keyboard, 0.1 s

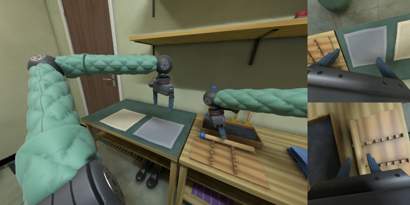R 372 378 495, 36 91 -20, -48 0 -88, 47. L 46 238 552, 0 100 0, -60 0 80, 110. Base. Camera 452, 0 37 93, 100 0 0

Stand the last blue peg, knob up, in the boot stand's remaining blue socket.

R> d5 f13 s3
